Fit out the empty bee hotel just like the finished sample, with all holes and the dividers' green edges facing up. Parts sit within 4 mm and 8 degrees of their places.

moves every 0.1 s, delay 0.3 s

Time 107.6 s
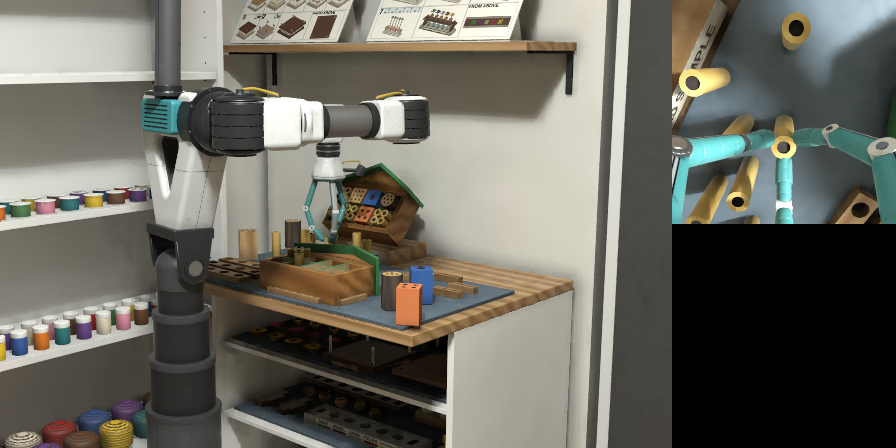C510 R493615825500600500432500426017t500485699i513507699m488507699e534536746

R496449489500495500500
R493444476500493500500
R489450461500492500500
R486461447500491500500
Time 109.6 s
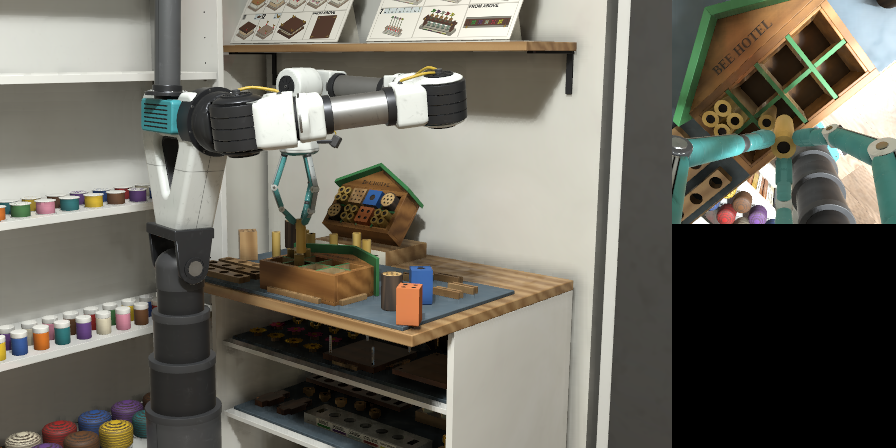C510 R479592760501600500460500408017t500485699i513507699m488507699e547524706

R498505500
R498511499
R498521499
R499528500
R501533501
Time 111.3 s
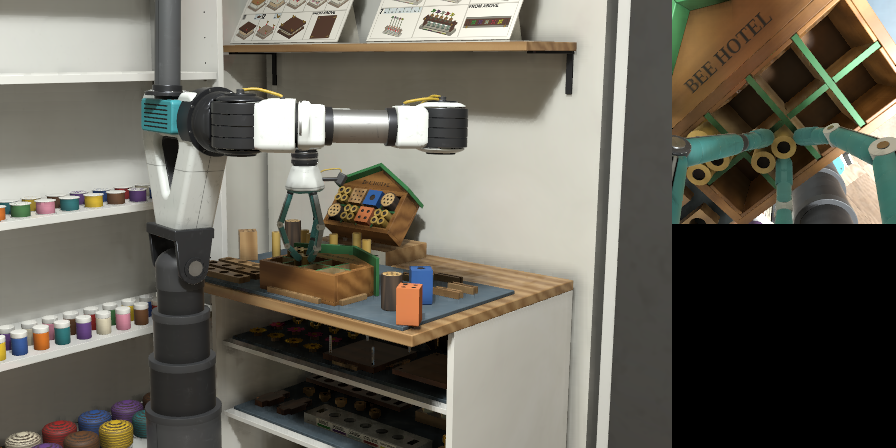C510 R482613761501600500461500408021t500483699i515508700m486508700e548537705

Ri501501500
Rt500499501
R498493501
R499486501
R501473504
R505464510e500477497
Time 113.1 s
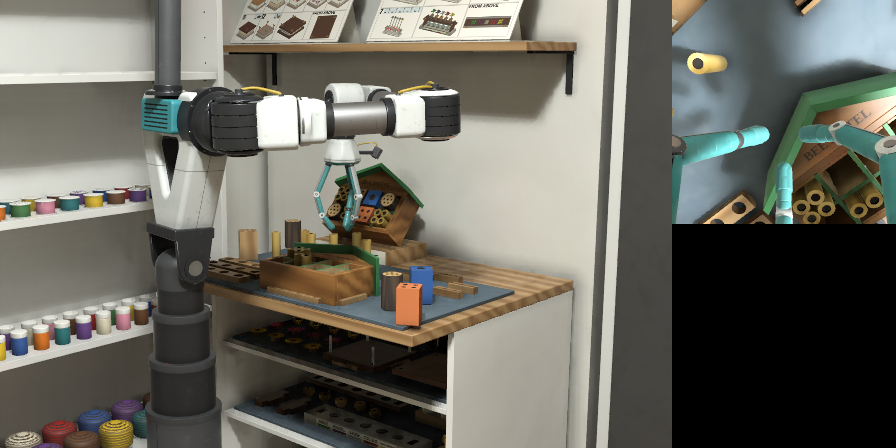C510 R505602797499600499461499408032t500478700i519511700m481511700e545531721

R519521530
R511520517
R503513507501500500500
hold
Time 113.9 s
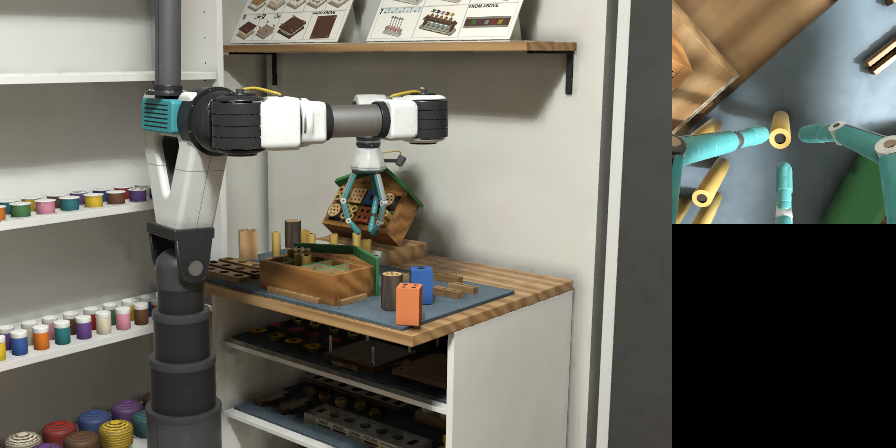C510 R517609817499600500462499408032t500478700i519511700m481511700e542535731

R498504502500500499500
R497509503
R497513503
R497514502t500503500i497499500m503498500
R498511501t500506500i495497500m505497500
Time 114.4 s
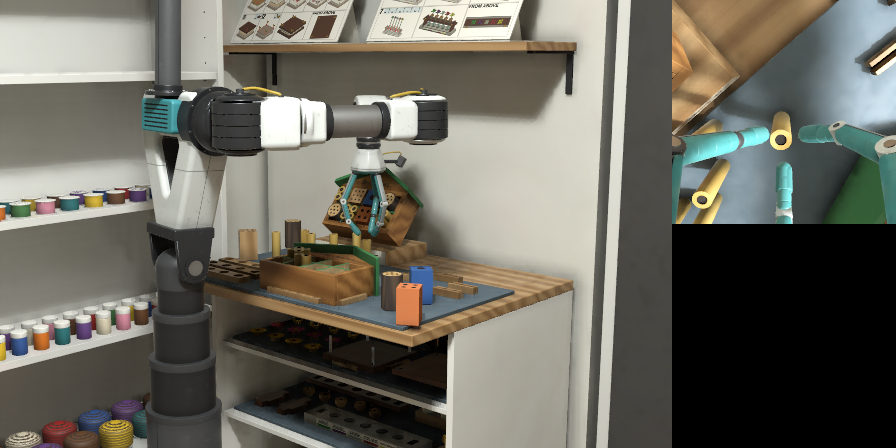C510 R517610817500600500462500408032t500478700i519511700m481511700e541535732

R499507501
Rt500506500i496497500m505497500
Rt500506500i495497500m505497500
Rt500501500i499499500m501499500
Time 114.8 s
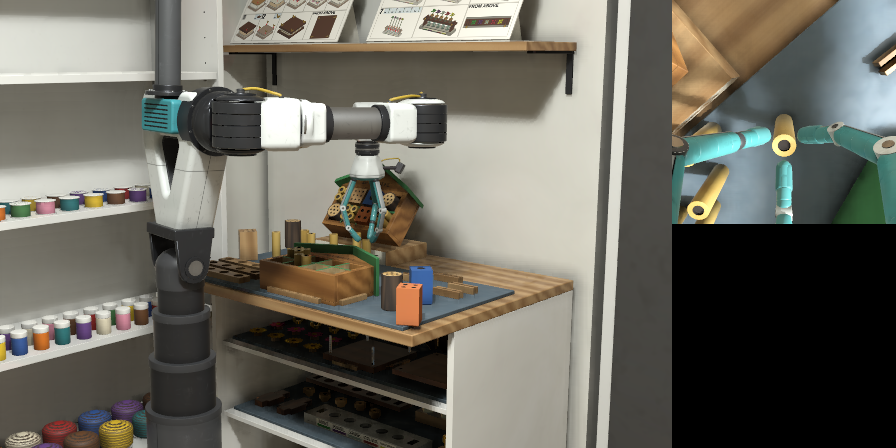C510 R517614817500600500462500408024t500482700i516509700m484509700e541537732

Rt500504498i493496497m507496497
Rt500508496i488493495m512493495
Rt500512496i485492494m515492494
R498498500t500511496
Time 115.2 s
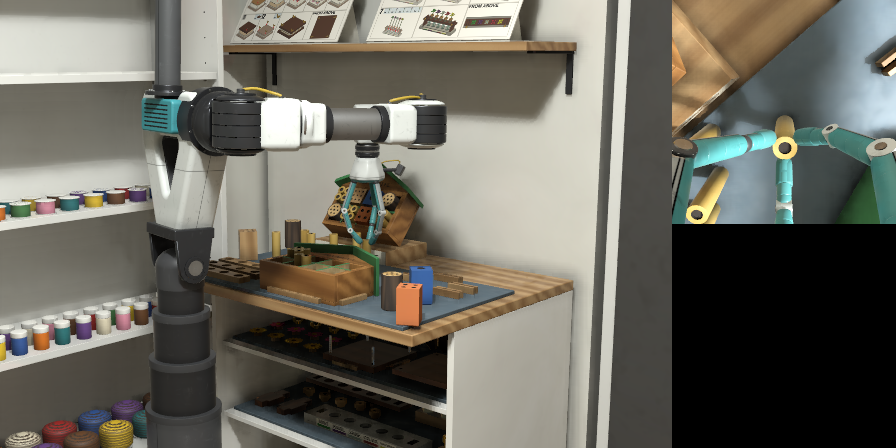C510 R517615818500600500462500408020t500485700i514508700m486508700e541538732

R498492500
R498483499500499500500
R497466498500495500500t500509497
R494451494500490500500
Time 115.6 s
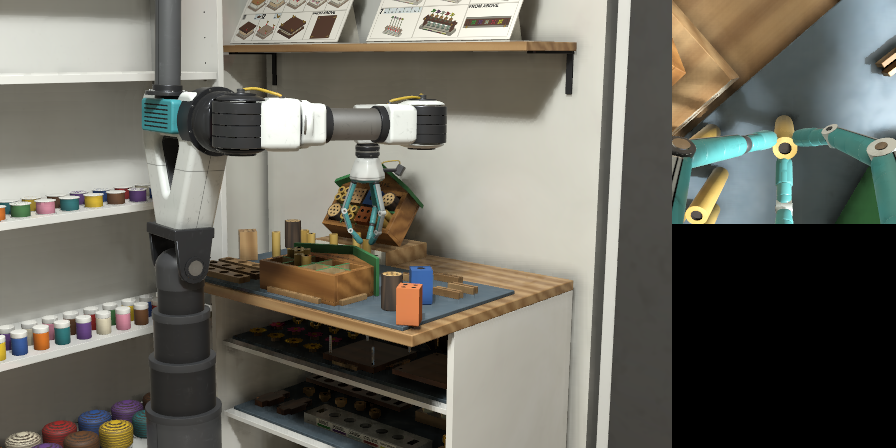C510 R517615818500600500462500408017t500486699i513508699m487508700e541537732

R486443484500484500500
R477444471500480499500
R467456457499478499500
R461469448499477500500
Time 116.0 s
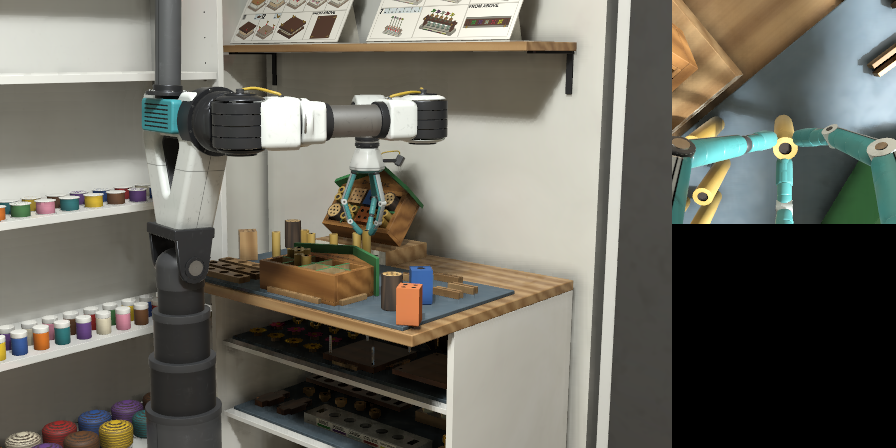C510 R516604817500600500467500406017t500486699i513508699m487508700e542531731

R456483442499477500500
R455492439499477500500
R454497438499477500500e507497469
R453499438499477500500
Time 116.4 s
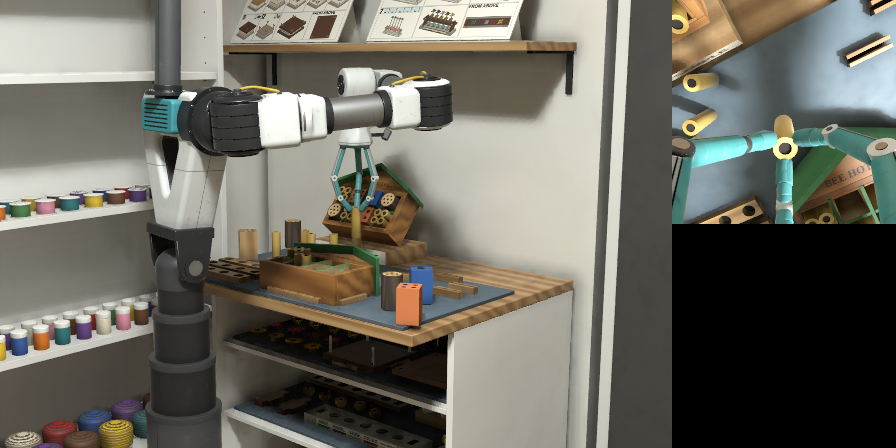C510 R507591804501600500490500400017t500486699i513508699m487508700e544526722

R453499438499477501500
R453500438499477501500
R455500440498478501500
R458502445498479500500
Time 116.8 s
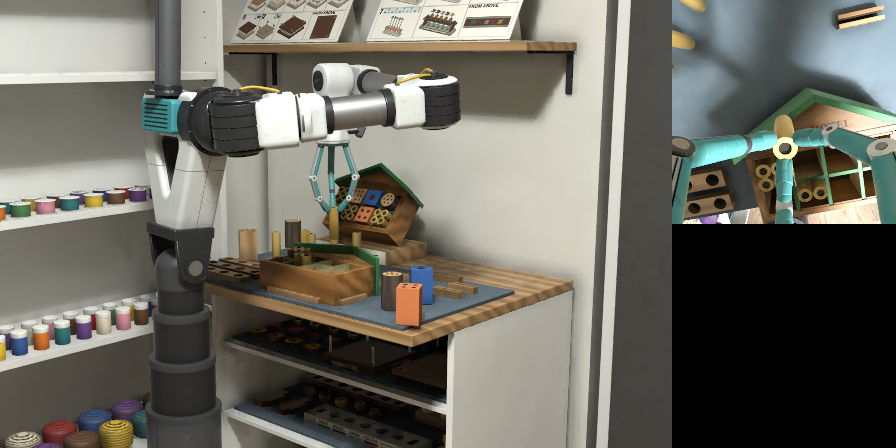C510 R493590784502600501515501401017t500486699i513508699m487508700e546525713

R467504458498484500500
R477506471499489500500
R487505484
hold
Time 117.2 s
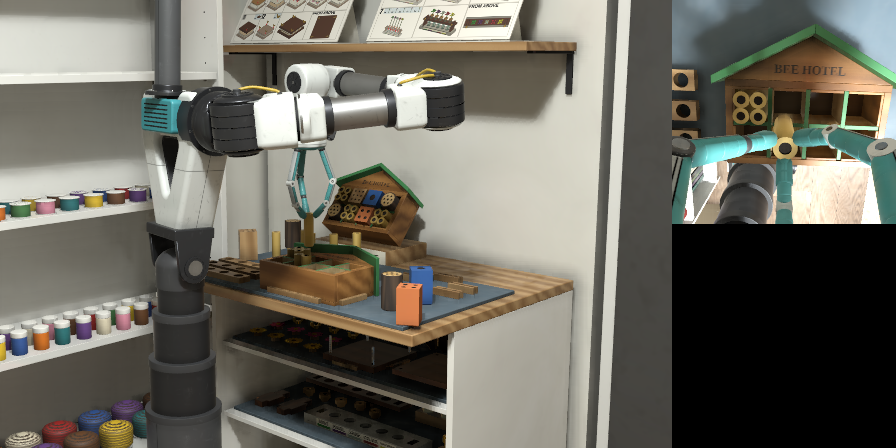C510 R480590765501600500539500408017t500486699i513508699m487508700e547525710

R497500498499499501500
R498500500t500508498i485493494m515492494
hold
hold
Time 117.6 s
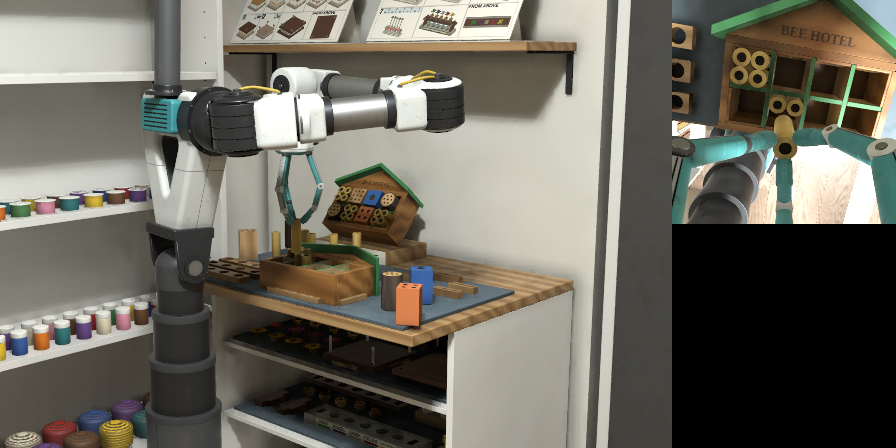C510 R476592760501600500545500411017t500486699i513508699m487508700e547526710

R498504500
R498510500
R498519500
R499527500e502514494
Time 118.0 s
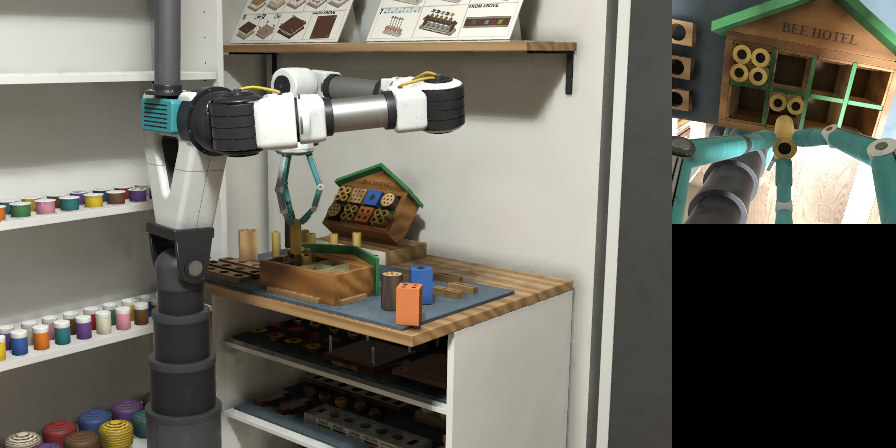C510 R476592760500600499545499411017t500486699i513508699m487508699e547527710

R500532498
R502533495
R503531493
R503528493
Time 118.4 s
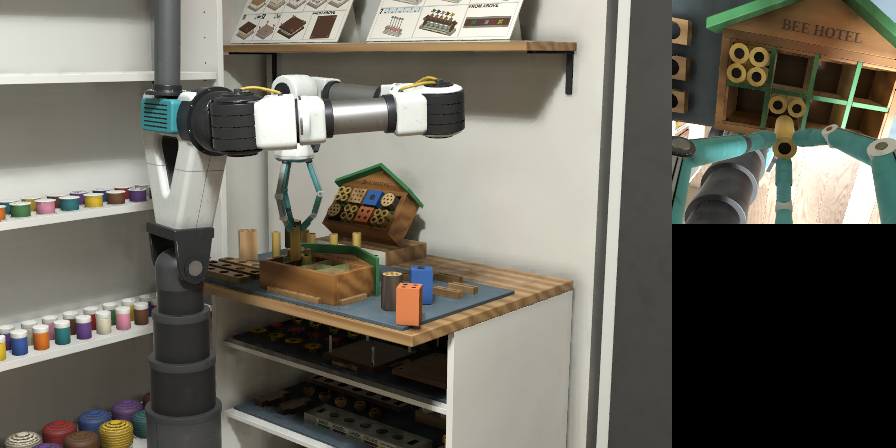C510 R476599760500600499545499411017t500486699i513508699m487508699e547531709

R502523495
R501517498t500507498i489495496m512495496
R499511500t500502500i496498499m504498499
R498506500t500499500i501500500m499500500
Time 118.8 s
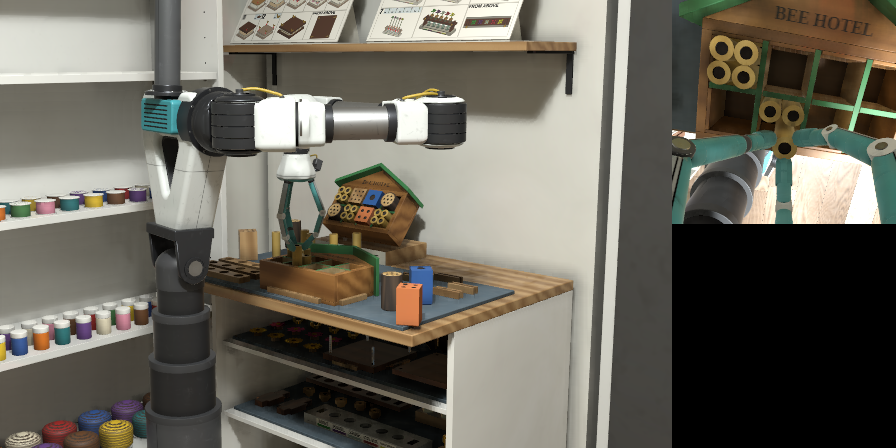C510 R477609758500600499545499411017t500486699i513508699m487508699e548537706

Rt500499500i501501500m499501500
Rt500498500i501501500m498501500
Rt500498500i502501500
Rt500497500i502501500m498501500
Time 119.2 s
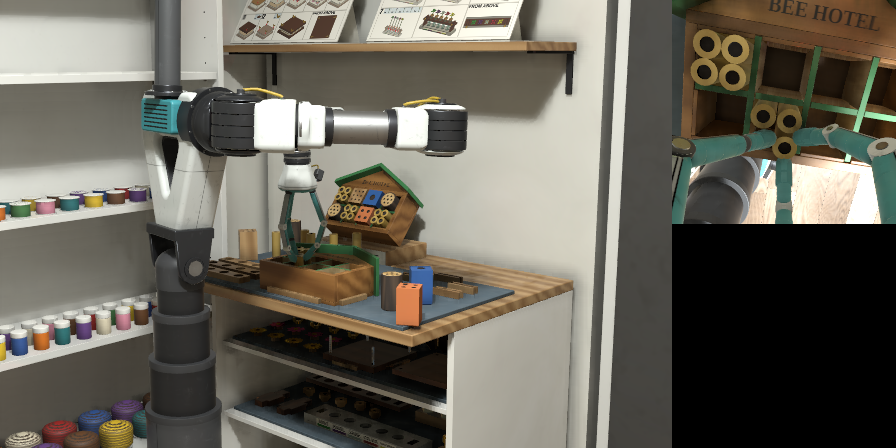C510 R477612757500600499545499411020t500484699i515508700m485508700e548539706

Rt500497500
Ri501501500
hold
R499497500
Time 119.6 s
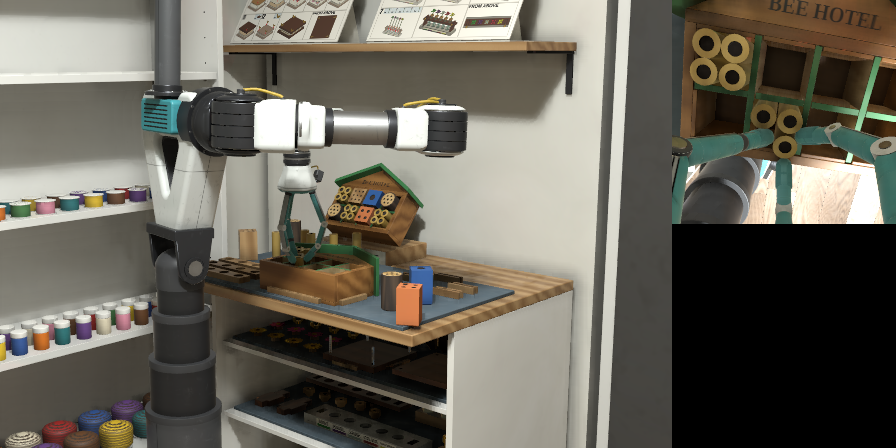C510 R477613757500600499545499411025t500482699i517509700m483509700e548539706

R499491500
R500482503
R501470509
R503466521t500497500i502501500m498501500
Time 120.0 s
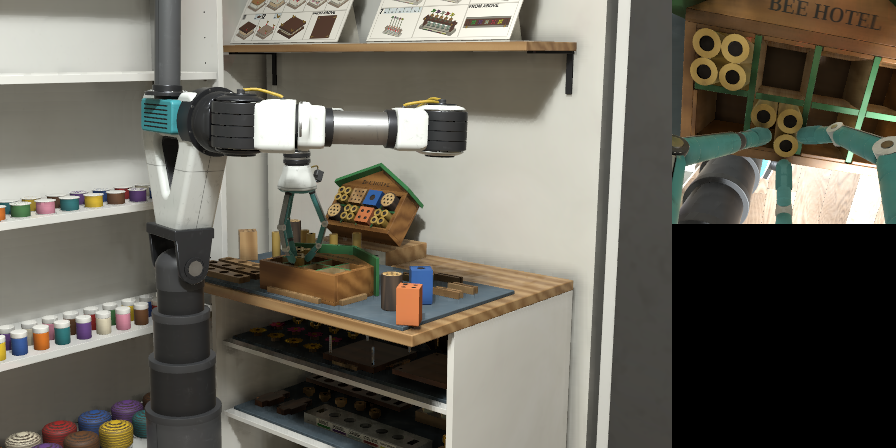C510 R477612757500600499545499411027t500480700i517510700m483510700e548538706

R508471539
R512482555t500498500
R515491565e494493533
R516496569501499500500
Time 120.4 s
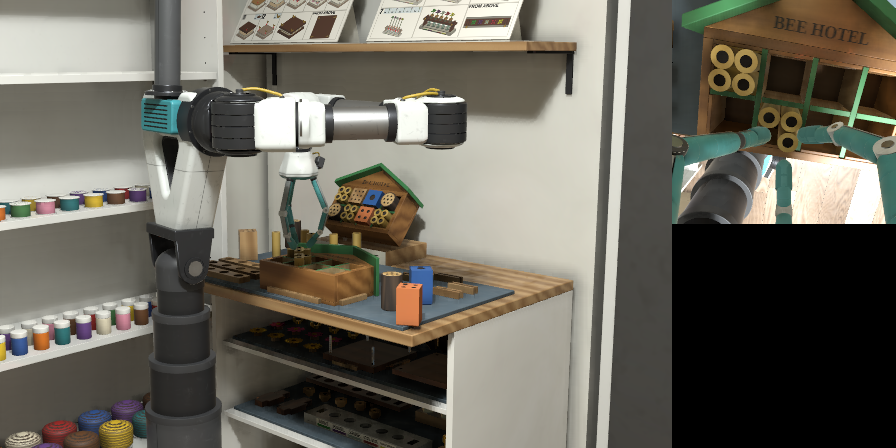C510 R479603762500600499545499411031t500478700i519511700m481511700e548533709

R517498570
R517499571
R517499571
R517500571
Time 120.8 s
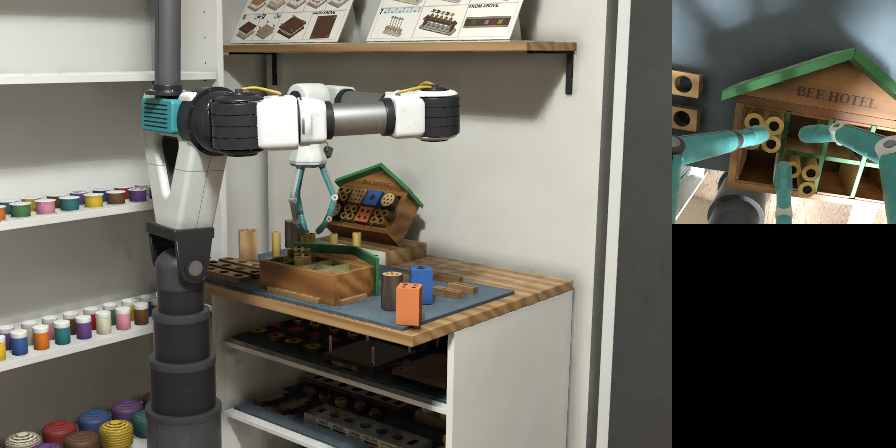C510 R484601783500600499546499411032t500477700i519511700m481511700e545531721

R517499570
R517499570
R517499570
R516502568
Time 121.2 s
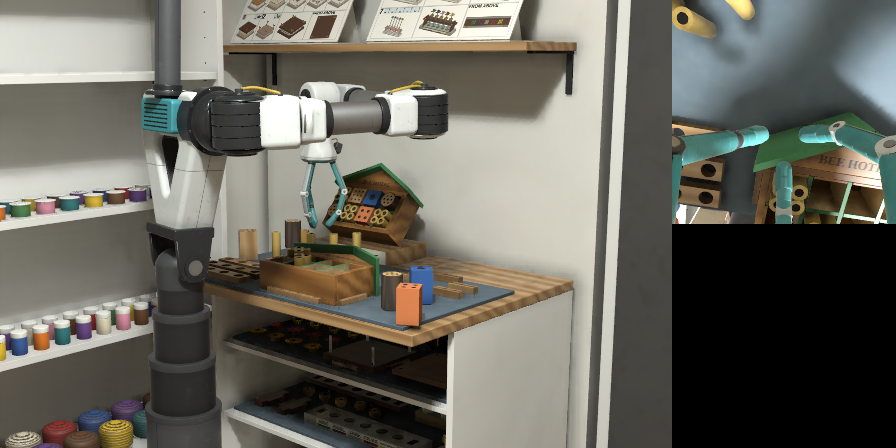C510 R489601806500600499546499411032t500477700i519511700m481511700e540532734

R515510562
R512517550
R507521533
R504519518
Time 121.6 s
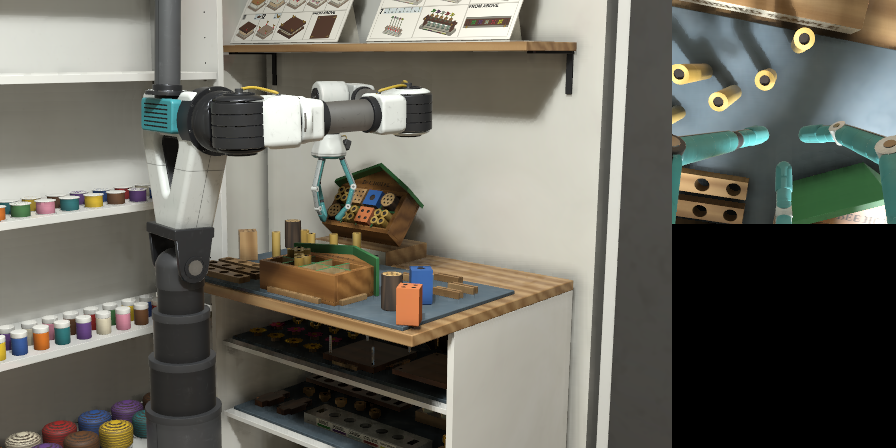C510 R495602827500600499546499411032t500477700i519511700m481511700e533532748

R501512507
hold
hold
hold
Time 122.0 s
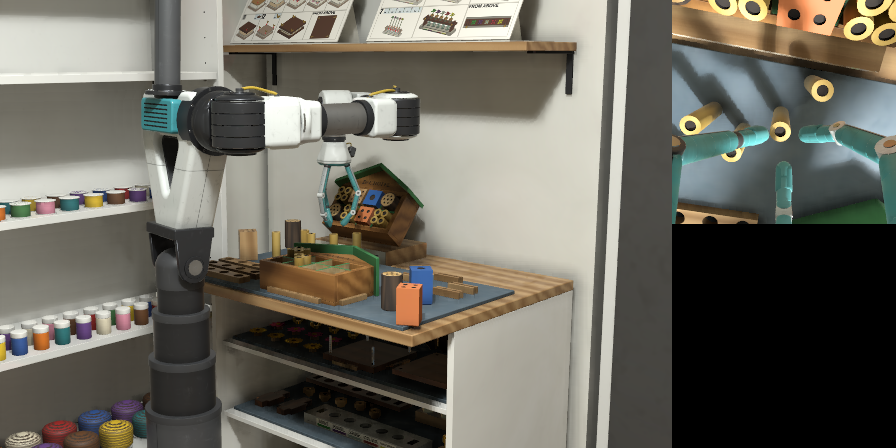C510 R497608836500600500546500411032t500477700i519511700m481511700e529535753

hold
R498505502
R497511503
R496516503
R497517502t500503500i497498500m503498500
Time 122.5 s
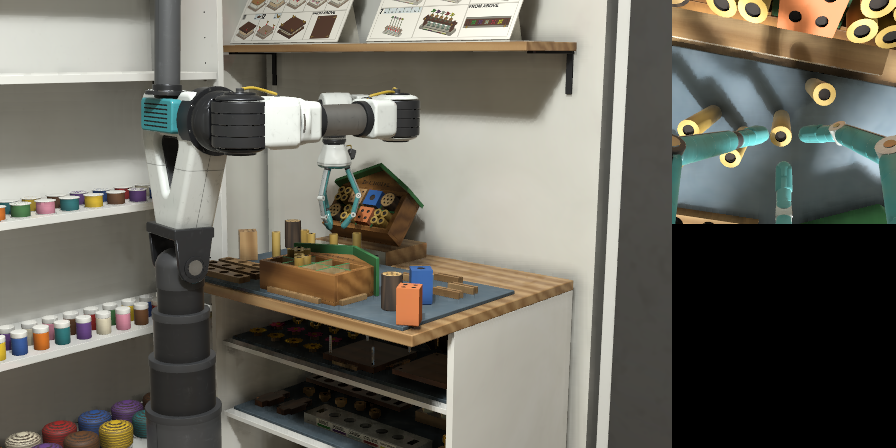C510 R497608836500600500546500411032t500477700i519511700m481511700e529536753

R498513501t500505500i495497500m505497500
Rt500505500m505497500
Rt500505500i495497500m505497500
R498501500t500505500i495497500m505497500
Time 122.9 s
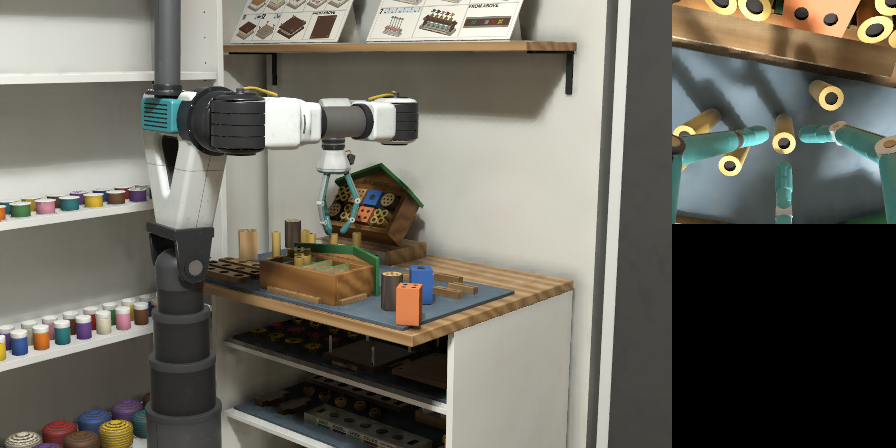C510 R497613837500600500546500411028t500479700i518510700m482510700e529538754

Rt500501500i499499500m502499500
Rt500504498i494496497m507496497
Rt500508497i489493495m512493495
Rt500511496i485492494m515492494
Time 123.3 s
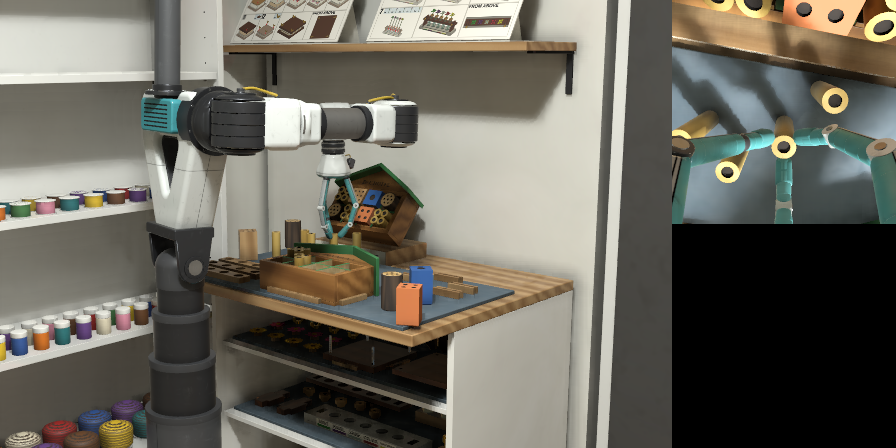C510 R496615837500600500546500411019t500484700i514508700m486508701e528539754

R499498500
R499493500
R499484500m514492494
R498468498
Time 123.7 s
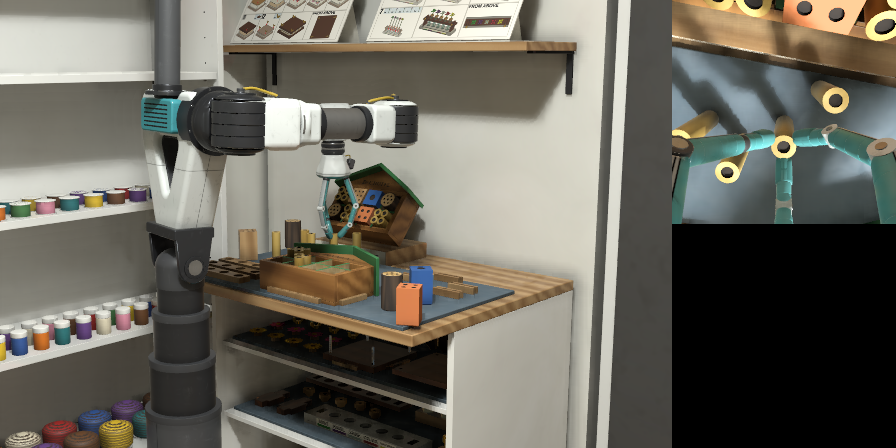C510 R496615837500600500546500411017t500485699i513508699m488507700e528539754

R497454494
R493445483
R489444469
R484454454
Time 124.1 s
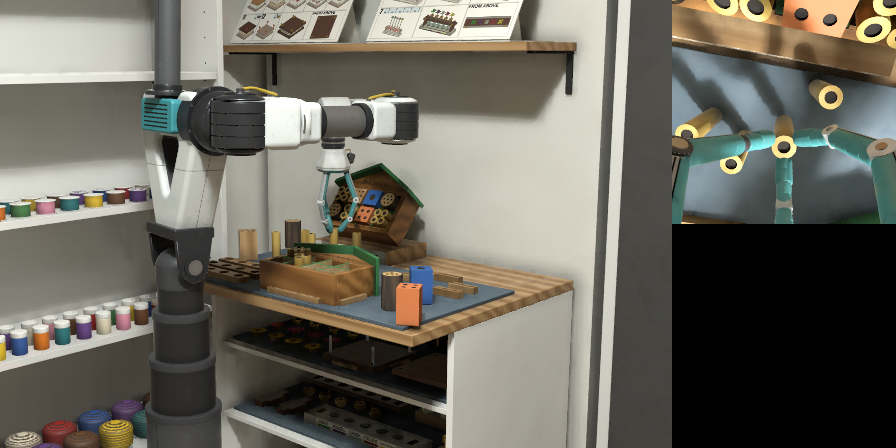C510 R496607836500600500546500411017t500485699i513508699m488507699e529535753

R480467442
R478481435
R477491431
R476496430
